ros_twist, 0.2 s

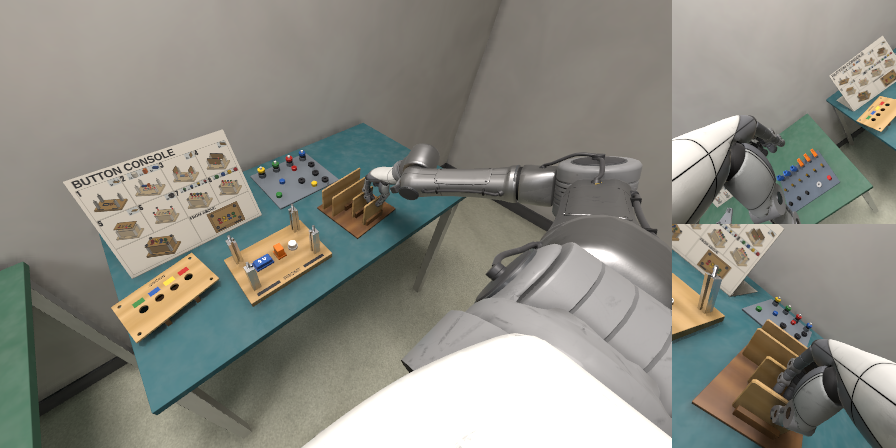R 575 -568 892, 5 1 -100, 99 10 5, 13, tips 16 35 134, 25 65 135, 7 65 135, -11 44 71. L 367 529 1380, 0 0 -100, -100 0 0, 104, tips 9 10 133, 25 -112 135, 7 -113 135, -11 -113 131. Base. Head -38 47. Camera 116 -49 1513, 53 -42 -73, -62 -79 0

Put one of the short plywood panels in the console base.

right_twist: {linear: {x: -0.001, y: -0.001, z: -0.013}, angular: {x: 0.00, y: 0.00, z: 0.00}}
right_gripper: {position: 0.006}
right_thumb: {thumb_x: -0.003, thumb_y: 0.013, thumb_z: -0.005}
right_index: {index_x: 0.000, index_y: -0.013, index_z: -0.002}
right_middle: {middle_x: 0.000, middle_y: -0.012, middle_z: -0.007}
right_ring: {ring_x: 0.000, ring_y: 0.000, ring_z: 0.000}
left_twist: {linear: {x: 0.000, y: 0.000, z: 0.000}, angular: {x: 0.00, y: 0.00, z: 0.00}}
left_gripper: {position: 0.104}
left_thumb: {thumb_x: 0.000, thumb_y: 0.000, thumb_z: 0.000}
left_index: {index_x: 0.000, index_y: 0.000, index_z: 0.000}
left_middle: {middle_x: 0.000, middle_y: 0.000, middle_z: 0.000}
left_ring: {ring_x: 0.000, ring_y: 0.000, ring_z: 0.000}
cmd_vel: {linear: {x: 0.000, y: 0.000}, angular: {z: 0.00}}
head: {pan: 0.00, tilt: 0.00}
